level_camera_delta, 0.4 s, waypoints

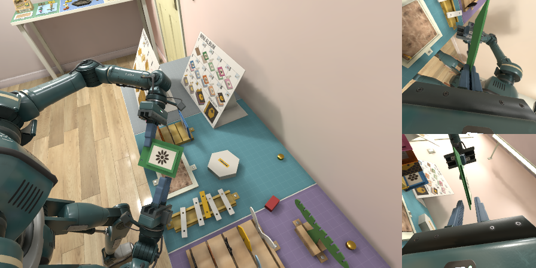R -148 569 317, 30 -55 78, -20 -83 -52, 26. L -202 519 425, -17 49 -85, -20 -87 -46, 2. Base. Camera 711, -5 75 66, 100 7 0

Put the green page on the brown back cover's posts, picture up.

R511482525501500499500 L500500500500500500498 B500500500
